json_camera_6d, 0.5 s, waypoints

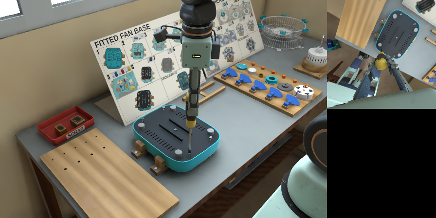R 73 -15 777, 1 80 60, 7 -60 80, 31. Base. Camera 1469, -1 -81 -59
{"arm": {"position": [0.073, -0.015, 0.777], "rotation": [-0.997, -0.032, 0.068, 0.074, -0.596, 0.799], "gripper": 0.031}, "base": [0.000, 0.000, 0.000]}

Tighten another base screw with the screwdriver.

{"arm": {"position": [0.070, -0.012, 0.777], "rotation": [-0.320, -0.562, 0.763, 0.947, -0.198, 0.252], "gripper": 0.022}, "base": [0.000, 0.000, 0.000]}
